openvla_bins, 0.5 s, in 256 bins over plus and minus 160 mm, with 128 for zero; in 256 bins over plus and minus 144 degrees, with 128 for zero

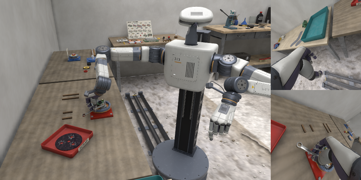R -253 115 1218, 3 89 46, -77 -27 58, 8, tips 15 34 125, 23 57 125, 7 58 125, -11 43 56, -22 42 51. L 335 185 858, 1 90 44, 66 -33 68, 32, tips 15 -14 124, 15 -79 126, 6 -43 74, -9 -40 66, -21 -39 60. Base. Camera 705, -1 -90 -44

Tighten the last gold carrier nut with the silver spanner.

124 126 132 128 132 130 0 128 128 128 128 128 128 128 128 128 128 128 128 128 128 128 128 128 128 128 128 128 85 128 128 128 128 128 128 128 128 128 128 128 128 128 128 128 128 128 128
